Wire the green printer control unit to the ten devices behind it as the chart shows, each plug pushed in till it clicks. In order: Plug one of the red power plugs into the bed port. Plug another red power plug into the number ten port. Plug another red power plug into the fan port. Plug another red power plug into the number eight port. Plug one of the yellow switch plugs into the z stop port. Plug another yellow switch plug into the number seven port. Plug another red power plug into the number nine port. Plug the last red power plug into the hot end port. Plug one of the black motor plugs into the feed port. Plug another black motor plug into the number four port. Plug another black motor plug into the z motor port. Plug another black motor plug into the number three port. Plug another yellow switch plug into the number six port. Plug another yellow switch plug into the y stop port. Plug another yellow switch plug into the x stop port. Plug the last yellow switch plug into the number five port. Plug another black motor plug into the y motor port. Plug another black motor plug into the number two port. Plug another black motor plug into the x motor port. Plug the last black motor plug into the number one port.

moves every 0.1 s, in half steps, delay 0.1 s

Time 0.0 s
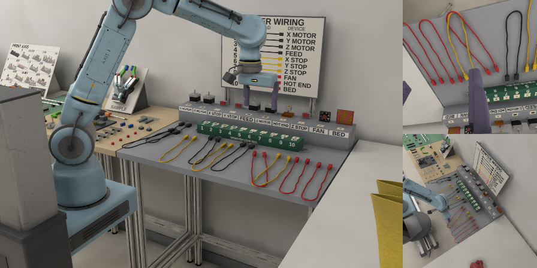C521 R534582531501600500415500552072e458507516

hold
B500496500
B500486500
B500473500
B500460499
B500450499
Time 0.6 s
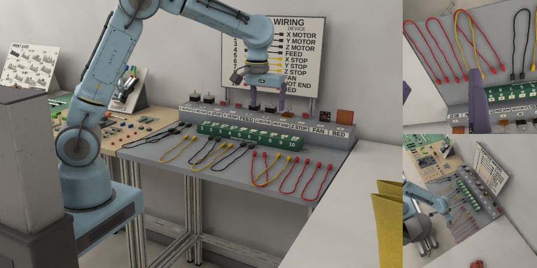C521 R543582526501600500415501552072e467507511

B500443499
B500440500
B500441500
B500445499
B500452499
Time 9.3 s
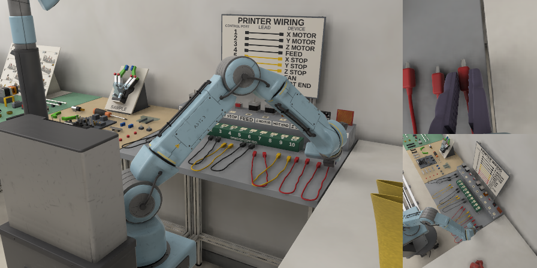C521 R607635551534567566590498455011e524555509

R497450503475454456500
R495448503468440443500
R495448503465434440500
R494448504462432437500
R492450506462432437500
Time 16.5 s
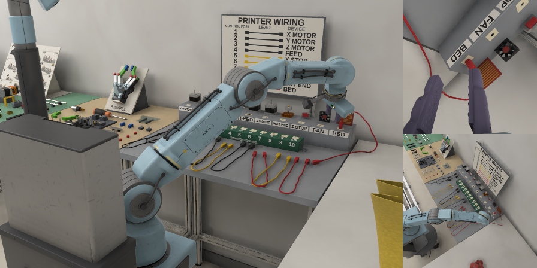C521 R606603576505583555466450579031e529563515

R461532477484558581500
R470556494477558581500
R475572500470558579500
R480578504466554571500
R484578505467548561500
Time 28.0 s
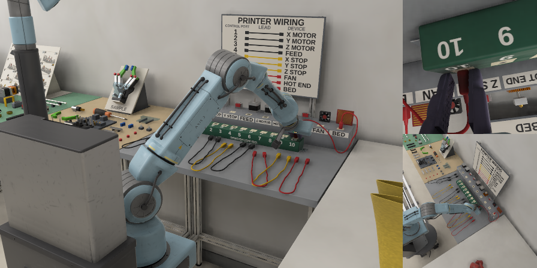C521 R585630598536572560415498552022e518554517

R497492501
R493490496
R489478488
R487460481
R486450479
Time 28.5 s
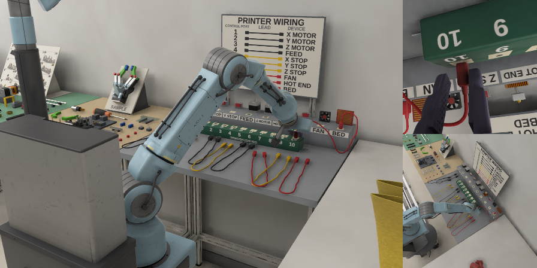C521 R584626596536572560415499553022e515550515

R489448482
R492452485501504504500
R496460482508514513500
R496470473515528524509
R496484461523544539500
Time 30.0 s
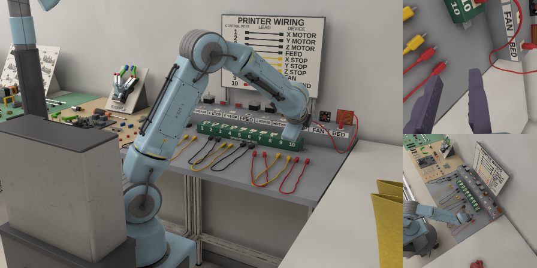C521 R583613564534569564554430547031e502539502

R531536483535566566500
R528538484535566566500
R521536486534564564500
R518534489529554554500
R513532492522544543500
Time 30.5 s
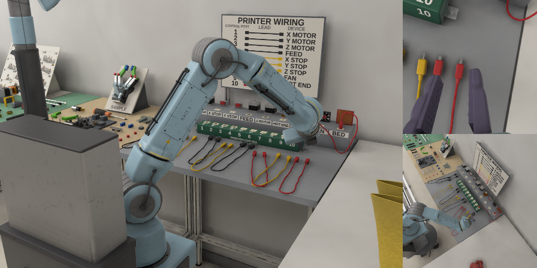C521 R591623559532567567595480475031e511545506

R508524494513526525500
R503514497506512513500
R501506498503504505500
R500502500
R500500500500500500500
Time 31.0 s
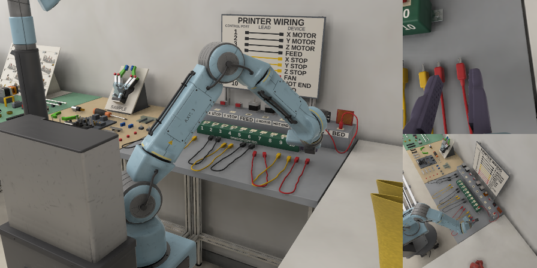C521 R593627558532567568591500458031e513546507

hold
R499500502500500500491
R500506506
R498514512
R498528520498502499500
R496538524497502501500
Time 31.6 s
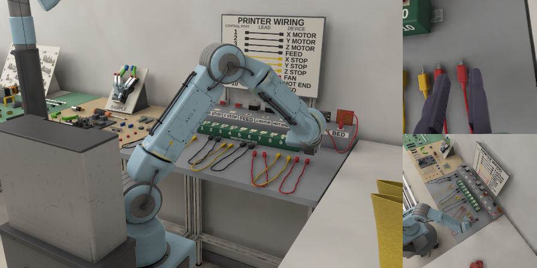C521 R592630560532567567590500457022e514548508

R498542518
R500540506
R500530500
R497518501500500500493
R495508503
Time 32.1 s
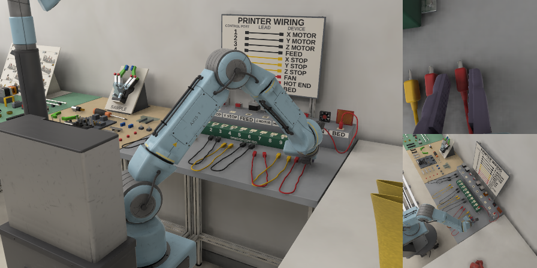C521 R592639563532568567590500457020e518552511

R495502503
hold
hold
R500500500500500500484
hold
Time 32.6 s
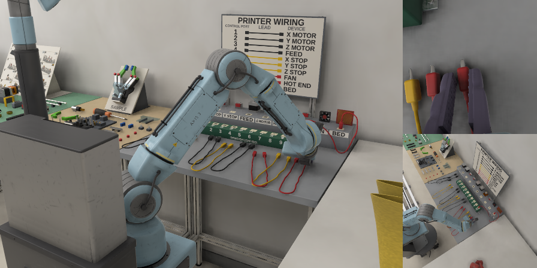C521 R592640563532568567590500457012e518551511

hold
hold
hold
hold
R496496492
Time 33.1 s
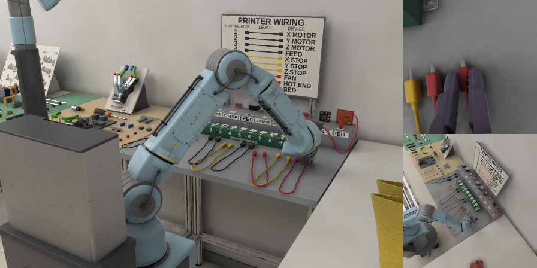C521 R592640563532568567590500457011e518551511

R489490484
R484482472
R481478468499498497500
R483470473495490490500
R489462484490478480500
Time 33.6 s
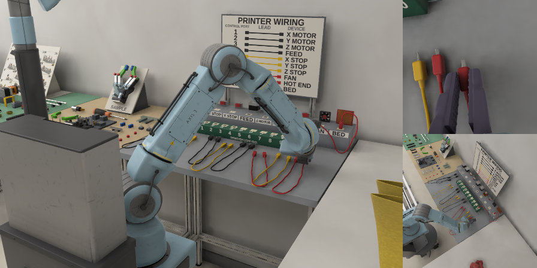C521 R587635557532567566591496460011e513546507

R496456492480464464500
R498452499472450451500
R497450503469440441500
R497452503466434438500
R495452503464432436500
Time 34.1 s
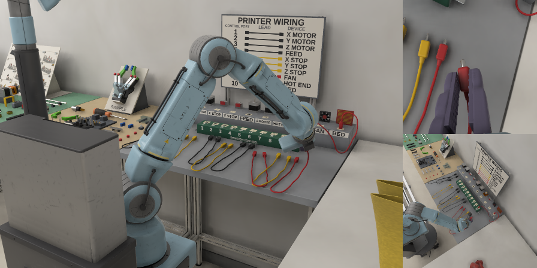C521 R586623556533569565589454503011e508542503

R494450506464432436500
R492452504464432437500
R492452506462430437500
R492458506463430439500
R489466507463430439500
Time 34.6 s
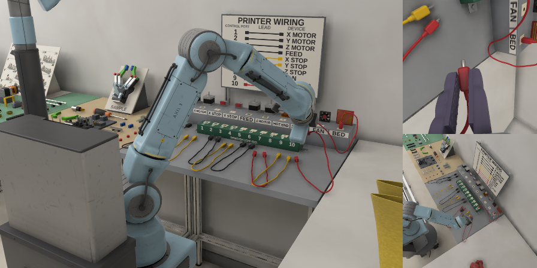C521 R584609557533572561519431570011e500537499

R491476508464430437500
R493488508463430439500
R500496519463428441500
R507500530464430444500
R517502544468438449500
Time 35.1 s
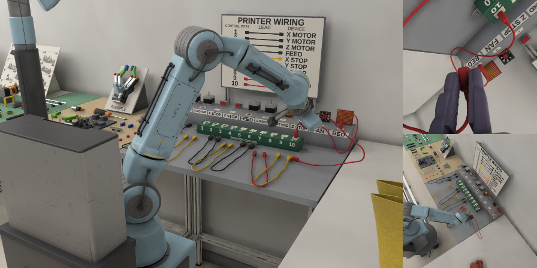C521 R583606562534574558437471573011e500537497

R528500556472448457500
R538502571482464471500
R544502584489480482500
R549502588496492492500
R552500591
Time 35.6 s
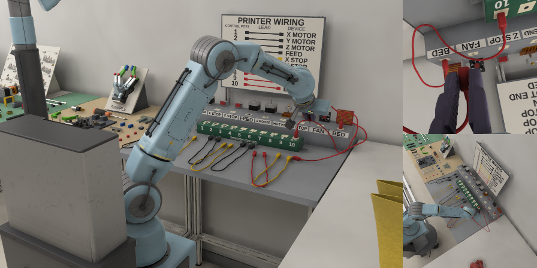C521 R592606579535575557415500552011e509543506

R555502588
R551502586
R545502574
R537504561
R527514545
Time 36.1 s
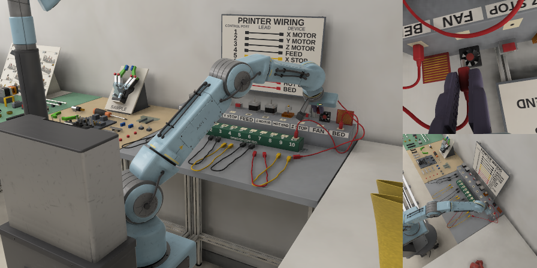C521 R607607602535574557415500552011e523564527

R519524532
R511532516
R504540508
R499532502
R500520500
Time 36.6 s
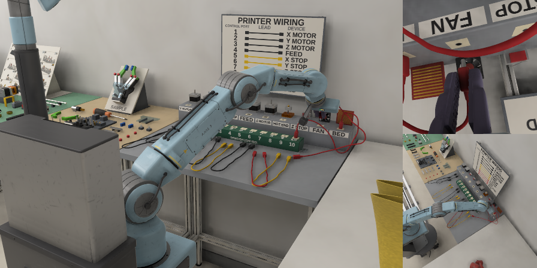C521 R609615607535574557415499552011e526571530

R501510498
hold
R500500500
hold
hold
R501502498501500498500
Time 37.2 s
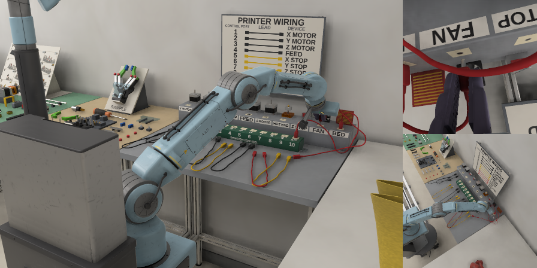C521 R610616607535574557415500552011e526571530

R501506498501498496500
R501506498
R503506499
R500508500
R500512500
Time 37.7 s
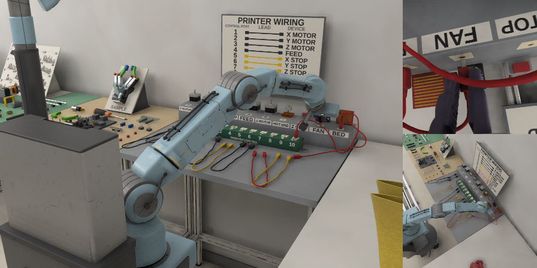C521 R610618606536573558414501552011e527571529

R500512500
R502516501
R502518501
R501522503
R501524503
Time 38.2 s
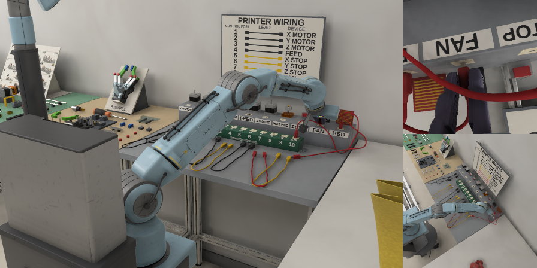C521 R610619606536572559414501552011e527570529

R501526503
R501526503
hold
R501512503
R501506503
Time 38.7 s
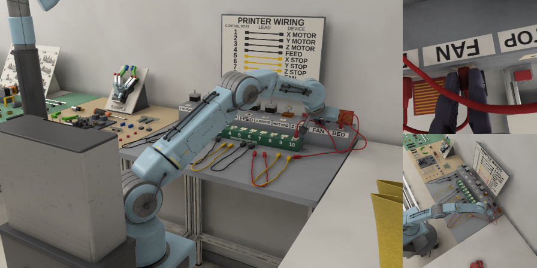C521 R610620606536573558414501552011e527571529

R501502503
R501498503
R502496501
hold
hold
R500504500
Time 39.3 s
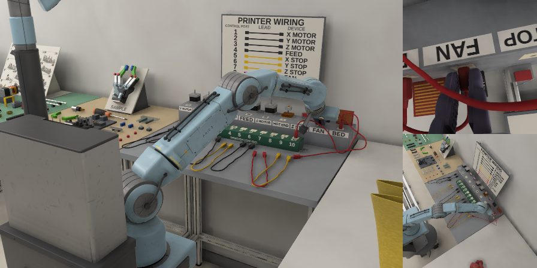C521 R610620606535574558414500552011e527571529

R499510502501500498511
R502506501
R502496501
R500490500
R496492499
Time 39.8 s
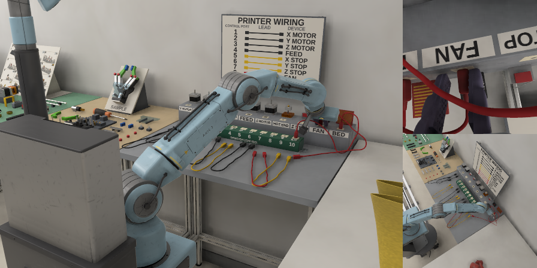C521 R610620607536573558414501552022e527571529

R494488494
R489478488
R487460481
R487448481
R487444481499502504500
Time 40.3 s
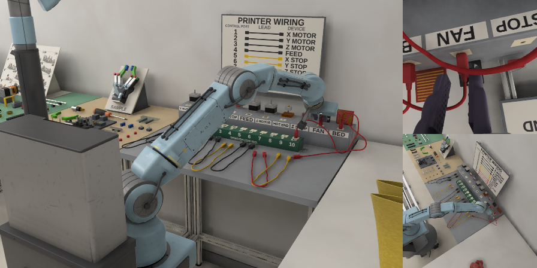C521 R607612603536573558414501552022e524565526

R485450480501504511500
R470462463505512529500
R451472438506522551509
R432486419506534571500
R423500407501542587500
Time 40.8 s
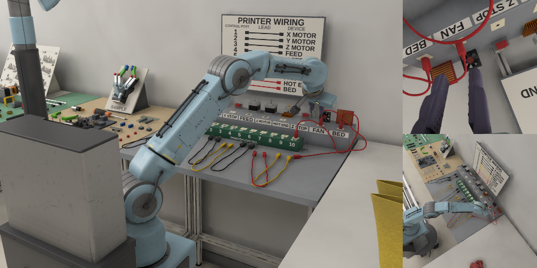C521 R596603590518580557430470564031e519555518

R419522406493544590500
R424544416487546590500
R440564445477546589500
R459578472469546587500
R477586501462544584500
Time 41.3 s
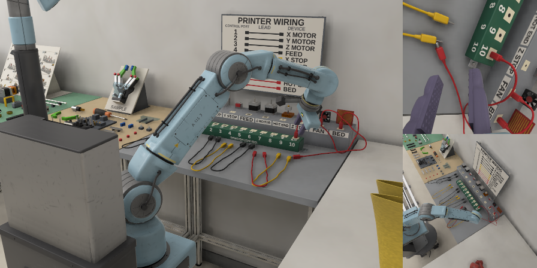C521 R579616572471584547502452587031e522556515

R487574519455540578500
R501552530458532562500
R508528534463526547500
R510512533472518533500
R510508528484510522500
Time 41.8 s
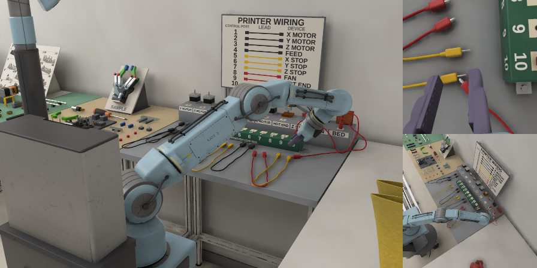C521 R579627579441574532543496590031e537583527

R509504518494504511500
hold
hold
R499500502500500500500
hold
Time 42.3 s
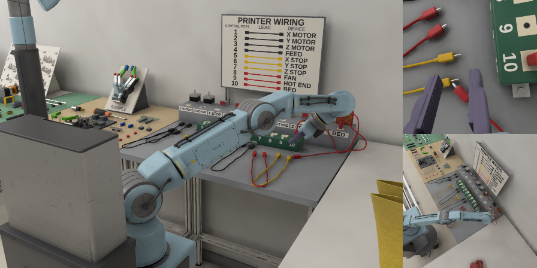C521 R580627581438572531545500589031e540591528

hold
hold
R502508494500496500503
R506516487500494500500
R513528481500490500500
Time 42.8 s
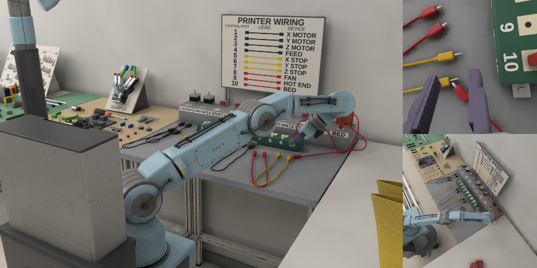C521 R581629580437572530543500590034e541592528

R513536479500486500500
R511544485500490500500
R505542491500494500500
R501532498
R500518500500500500487
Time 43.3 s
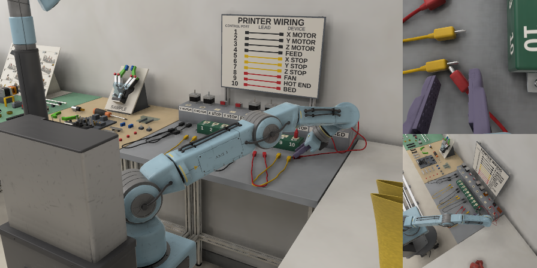C521 R583639577435572525536500593034e544600528

R499508497
R496502492500500500484
R497500491
R497500491
hold
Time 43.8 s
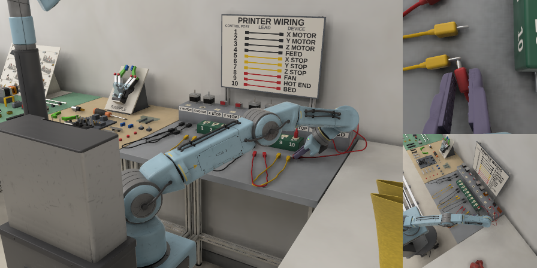C521 R582640575435572525536500593016e543597527

hold
hold
R500500500500500500492
R500500500500500500492
R500500500500500500485
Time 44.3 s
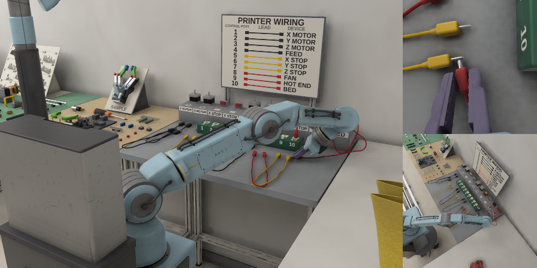C521 R582640575435572525536500593012e543596527

hold
hold
hold
hold
hold
R500494500
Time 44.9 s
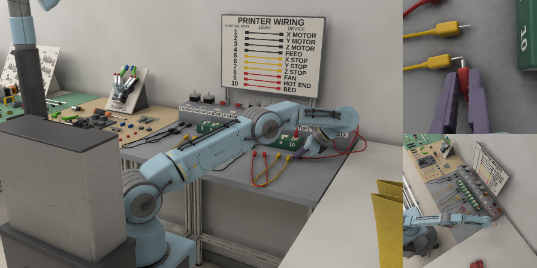C521 R582640575435572525536500593011e543596527

R500486500
R500474500503498497500
R499468502509496492500
R497468509520490477500e469436505
R493470515533482464500e448408510
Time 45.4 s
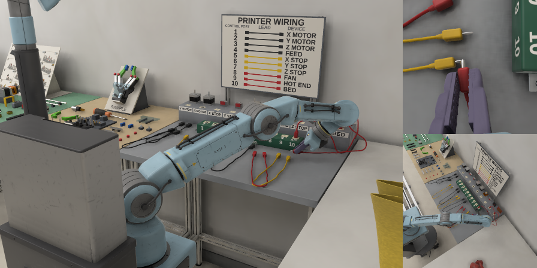C521 R582634576440575528532490594011e540589527

R486470523538476454500e431400517
R482472528542472444500e417398523
R476474534539470439500e411404515
R474478535534470435500e415412502
R470484539530468434500e420420493
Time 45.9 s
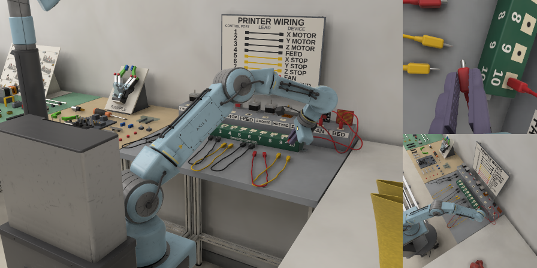C521 R577627584472584546490450586011e519563530

R467488542524468432500
R467494542519468430500
R467498544515468429500
R470498545509468427500
R474498546505470428500
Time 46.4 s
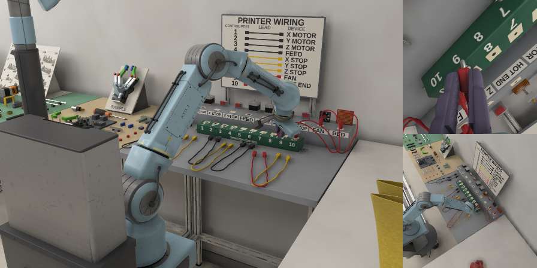C521 R568625595511581558436462566011e502548527

R482500549500474430500
R489500551497476434500
R498500546497482453500
R506502538498492474500
R510502528499498489500
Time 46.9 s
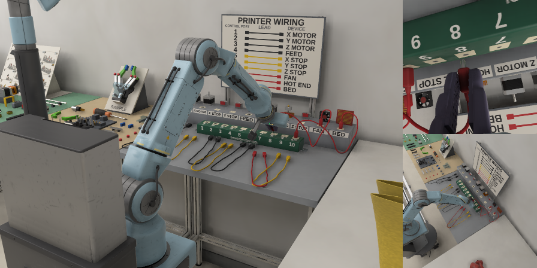C521 R566625606538570560415500553011e499547527

R506502519
R504498508
hold
hold
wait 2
R502506501502498501500
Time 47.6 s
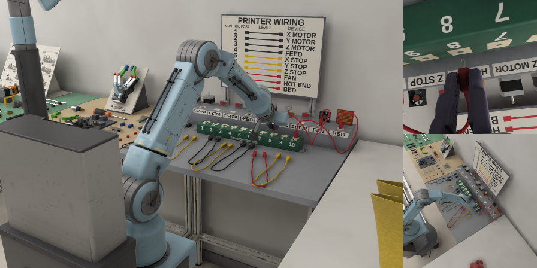C521 R567625609539570560415501553011e499548529

R503510499504498501500
R503510499
R500508500
R500510500
R501510498
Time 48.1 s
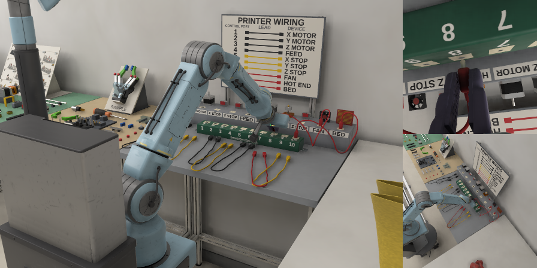C521 R568627609538569562415500552011e503549527

R501514503
R501514503
R502518501
R502524501
R501526503
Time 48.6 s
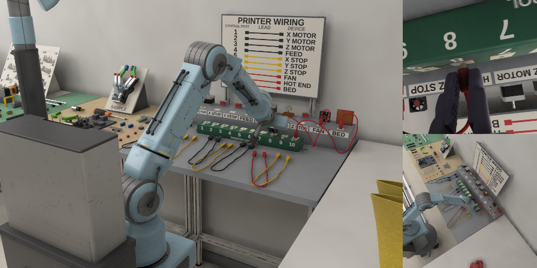C521 R567629609538568562415501552011e506549525

R501526503499500504500
R502520501
R502518501
R501514503
R501508503
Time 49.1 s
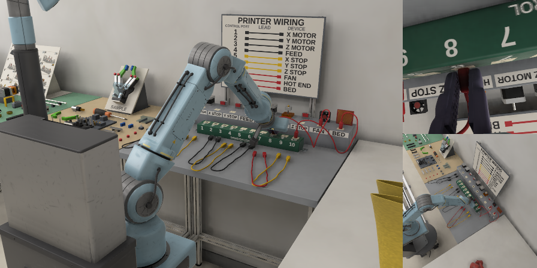C521 R567630609538568563414500552011e507550525

R501502503
R502498501
hold
hold
R501506503
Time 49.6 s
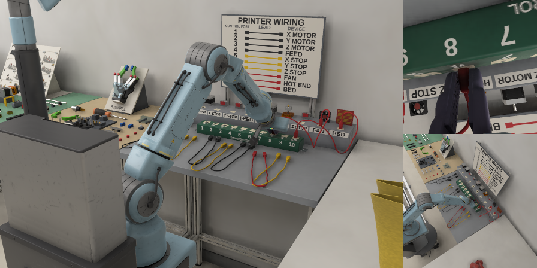C521 R567630609537569562414499552011e505550526

R501512503500500500511
R502508501
R502500501
R502494501
R498494499
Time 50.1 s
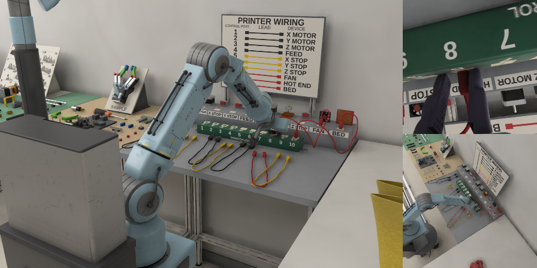C521 R567630609537569562414499552022e505550526

R494488494e486490498
R489478488e477484494
R487462483e465476491
R486452479e458472488
R487444481e455472489
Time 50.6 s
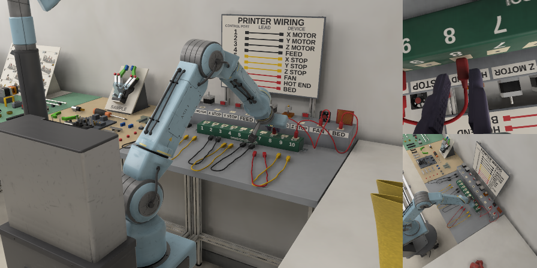C521 R566625606537569562415499552022e501547525

R492450485501502503500
R497460482506512513500
R498468474513524523509
R497482459523540539500
R497494446529552552500
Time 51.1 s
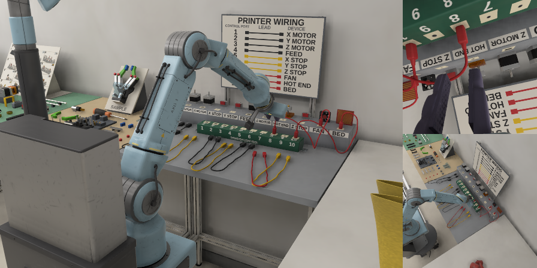C521 R564613601537569563420489559024e491540522

R502498437533560559500
R505500434534564562500
R508500431536564564500
R510500432535564566500
R514502437532564568500
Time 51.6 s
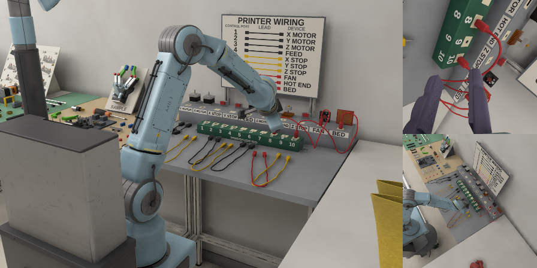C521 R564612582534568565491433574031e488536512

R518504445532564568500
R525512456534566568500
R530522466532564568500
R536530474530564569500
R537534476530564569500
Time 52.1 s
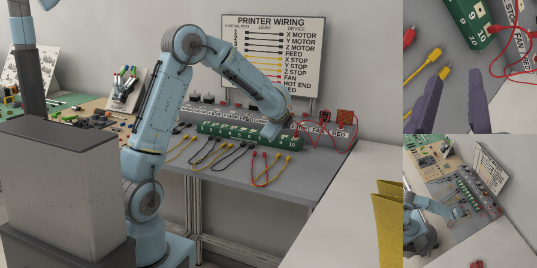C521 R570615569530568567571437532031e493537513

R534538480530564569500
R529538482528562568500
R521534486523552558500
R516532490519540544500
R511526493511526529500
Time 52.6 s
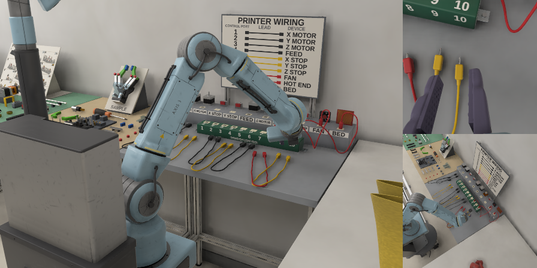C521 R578624565526568569596485478031e500542517

R506516496506514515500
R501506498503506505500
hold
hold
hold
hold
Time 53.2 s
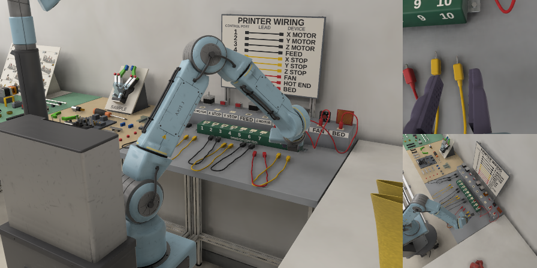C521 R579628564526567570593501464031e503544518

R497506508500500500491
R494514513
R491526520
R491536522
R492542518
R495540509
